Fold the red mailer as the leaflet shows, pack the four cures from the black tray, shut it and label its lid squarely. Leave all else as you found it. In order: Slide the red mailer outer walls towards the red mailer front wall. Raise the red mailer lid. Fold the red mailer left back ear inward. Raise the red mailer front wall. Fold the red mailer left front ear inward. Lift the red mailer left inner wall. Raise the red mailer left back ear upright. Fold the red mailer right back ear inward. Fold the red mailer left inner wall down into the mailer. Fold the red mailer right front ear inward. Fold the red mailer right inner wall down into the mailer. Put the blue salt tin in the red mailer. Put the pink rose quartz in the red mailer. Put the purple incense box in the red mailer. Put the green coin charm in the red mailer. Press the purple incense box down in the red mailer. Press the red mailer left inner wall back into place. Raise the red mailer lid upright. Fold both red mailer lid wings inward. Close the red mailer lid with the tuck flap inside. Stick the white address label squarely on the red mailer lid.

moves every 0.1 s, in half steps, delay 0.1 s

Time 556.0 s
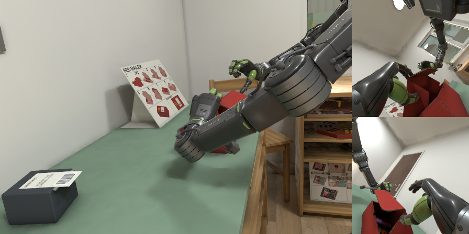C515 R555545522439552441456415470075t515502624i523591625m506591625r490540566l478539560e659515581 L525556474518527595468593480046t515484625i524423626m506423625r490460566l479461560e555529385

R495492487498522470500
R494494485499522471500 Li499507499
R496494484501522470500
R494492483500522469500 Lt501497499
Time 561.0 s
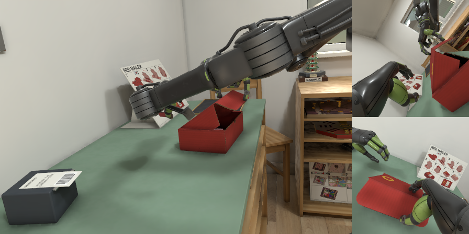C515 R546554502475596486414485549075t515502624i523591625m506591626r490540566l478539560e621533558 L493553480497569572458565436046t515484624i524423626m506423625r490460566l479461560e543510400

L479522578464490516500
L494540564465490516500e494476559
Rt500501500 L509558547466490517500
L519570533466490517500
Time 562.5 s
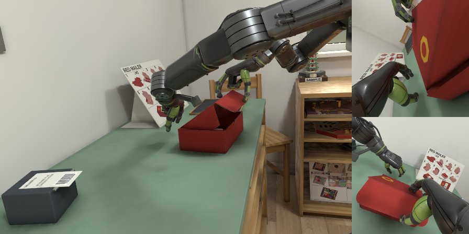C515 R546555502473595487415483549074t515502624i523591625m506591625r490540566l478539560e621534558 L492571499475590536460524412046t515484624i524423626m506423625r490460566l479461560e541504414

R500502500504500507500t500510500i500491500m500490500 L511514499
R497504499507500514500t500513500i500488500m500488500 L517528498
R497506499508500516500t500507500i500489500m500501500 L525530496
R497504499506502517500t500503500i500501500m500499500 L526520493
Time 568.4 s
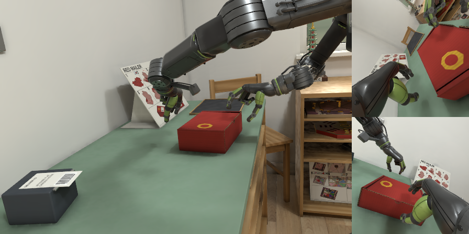C515 R551568499442581499428449546066t515506624i524587625m506587625r490541566l479539559e635544555 L491562498475590536460524412045t515483625i524423626m506423625r490460566l479461560e540498410

hold
R501496497
hold
hold
R502498499
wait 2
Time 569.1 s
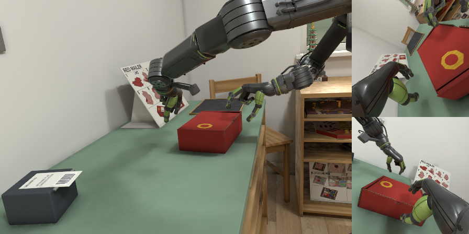C515 R550568499442581499428449546066t515506624i524587625m506587626r490541566l479539559e635545554 L491562498475590536460524412045t515483625i524423626m506423625r490460566l479461560e540498410

R502466508494492492500t500512500i500488500m500488500e491474527 L494476480507486501500t500495500i500506500m500505500
R503434519485484483500e491450552 L487454462514472502500
R499424530483480480500t500511500i500488500m500488500e494434564 L482444448520468503500t500495500i500506500m500505500
R492432538483480480500t500510500i500488500m500487500e502428564 L483452446520468503500t500498500i500502500m500501500
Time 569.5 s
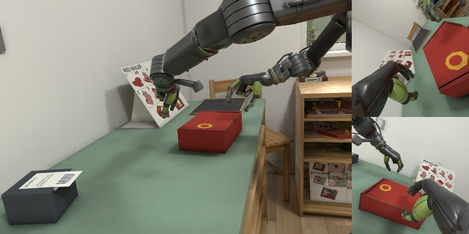C515 R550557502451586487419460543043t515517625i524575625m506575626r490541566l479539559e634536563 L488555491468586539474532409035t515479625i524429626m506428625r490460566l479461560e539495396

R480446553484482481500t500509500i500489500m500489500e511422564 L480460443520468503500t500492498i499505499m500503499r500499499l500500499
R472460564482482482500t500509500i500494500m500494500 L476468440519468502500t500499500i500501500m500501500r500499500l501500500
R467470571481482481500t500503499i500497499m500497499 L476480436519468502500t500494499i500503499m500503499r500500499l500500499
R465474572481480481500t501512497i499493498m500493497r500500498l500500499 L476486436520468503500t500501500i500499500m500501500r500500501l500500501
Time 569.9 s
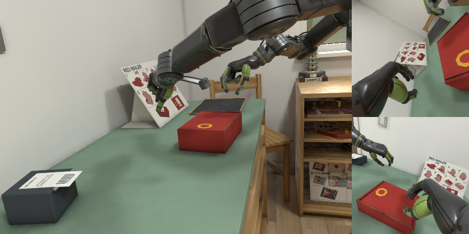C515 R545548514466589470409477535023t515527624i524565625m506565626r490541566l479539559e637520576 L482547478456580542495544410029t515475624i524432625m506430625r491460565l479461559e543496379

R465474572481480481500t500503499i500498499m500497499r500499500l500500501 L476494436520468503500t500501500l500500501
R465476572481482481500t500509498i499496499m500496499r500500499l500500499 L475496434520468503500m500500501l501500500
R465476572481482481500t499495501i500504501m500503501r500500501l500500501 L475498434520468503500
R467478567482484482500t499496501m500504501 L473498435520468503500
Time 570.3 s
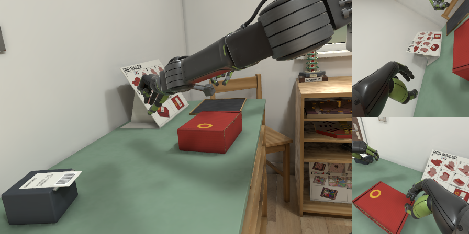C515 R538544529484588454403495523012t515534623i523561624m506561624r490540565l479539559e638507581 L476546464445573541515557419029t515475624i524431625m506431625r491460566l479461560e551506367

R480482540488490490500t500495502i501503501 L473498435518466504500
L474496437518466504500
R504498498 L473494435518468504500
R504498498 L473494435520468503500
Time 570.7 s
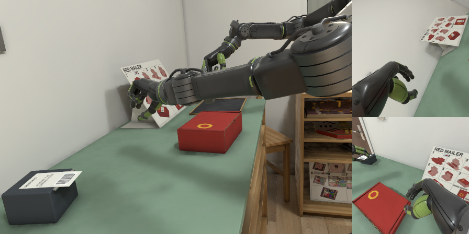C515 R535541534490586449402500519021t515529625i524564625m506565625r490540566l479539560e636505581 L470546449434566535532567433029t515475624i524431625m506431625r491460566l479461560e561519362

L472496436520466503500
L472498436520466503500
L472496436518468504500
L472494436518466504500e532552524
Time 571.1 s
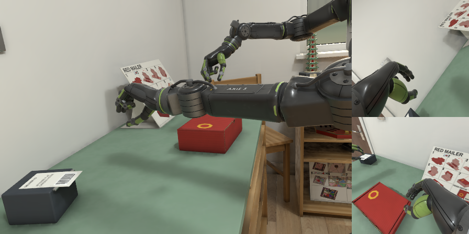C515 R535541534490586449402500519021t515529625i524564625m506565625r490540566l479539560e636505581 L463546434425561527544576453029t515475624i524431625m506431625r491460566l479461560e570533364

L472494436518466504500e527550531
L472494436518466504500
L472494436520466503500
L470492437518468504500
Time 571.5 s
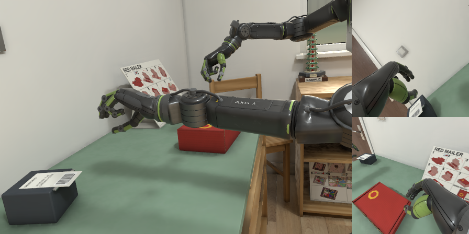C515 R535541534490586449402500519021t515529625i524564625m506565625r490540566l479539560e636505581 L457545419419556516552582476029t515475624i524431625m506431625r491460566l479461560e576543371

L470494437518468504500
L473494442517468503500
L484496465510480502500
L495496487504492503500
